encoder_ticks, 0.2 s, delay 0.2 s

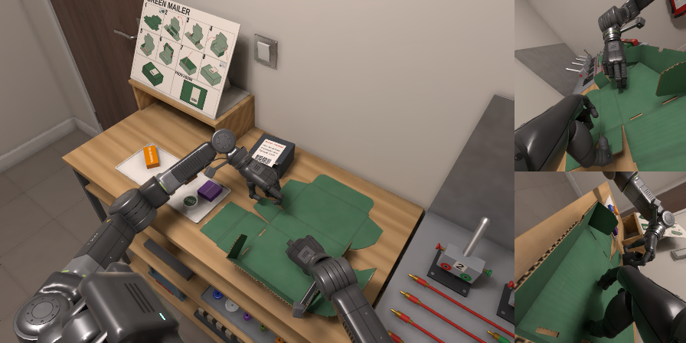R joints 105 39 -86 102 83 -48 -26, 590 -50 837, 45 0 -89, 12 99 6, 65, tips 11 6 123, 22 85 125, 6 86 125, -9 41 65, -21 39 59. L joints 92 28 -49 57 105 -82 -57, 659 136 874, 4 -28 -96, -15 95 -28, 24, tips 17 -21 105, 17 -75 107, 7 -44 75, -10 -40 66, -21 -39 59. Torso joints 125. Base. Camera 142 -248 1686, 53 44 -73, 63 -77 0
3243,2497,1074,3212,2988,1507,1758,65,11,6,123,22,85,125,6,86,125,-9,41,65,-21,39,59,3092,2372,1491,2697,3248,1110,1405,24,17,-21,105,17,-75,107,7,-44,75,-10,-40,66,-21,-39,59,125,0,0,2048

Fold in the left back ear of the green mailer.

3233,2497,1070,3206,2990,1512,1748,62,16,9,124,23,86,125,6,86,125,-10,41,65,-21,39,59,3092,2400,1452,2702,3242,1099,1384,26,17,-19,106,16,-75,107,7,-44,75,-10,-40,66,-21,-39,60,124,0,0,2048
